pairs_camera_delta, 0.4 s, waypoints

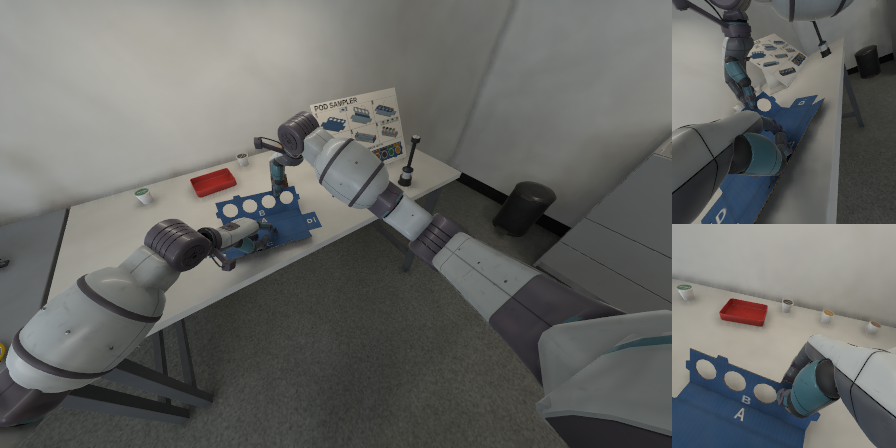R -200 -107 757, -21 84 50, -35 -54 76, 0, tips 22 56 151, 25 74 153, 8 55 86. L -240 82 682, 7 57 82, -31 79 -53, 0, tips 45 -95 117, 40 -137 149, 7 -50 80. Base. Head -23 45. Camera 538, 0 -70 -71

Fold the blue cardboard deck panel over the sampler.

R: position x=+11 y=+13 z=-20 rotation rx=+9.7 ry=-3.2 rz=+2.6 grip=+1 thumb thumb_x=+1 thumb_y=+8 thumb_z=-3 index index_x=+1 index_y=-9 index_z=-3 middle middle_x=+0 middle_y=+0 middle_z=-6 | L: position x=-1 y=+10 z=+7 rotation rx=-2.9 ry=-1.0 rz=+1.2 thumb thumb_x=-1 thumb_y=+1 thumb_z=+1 index index_x=-1 index_y=+12 index_z=+4 middle middle_x=+0 middle_y=+0 middle_z=+0 | base forward=+0 left=+0 turn_left=+0.0
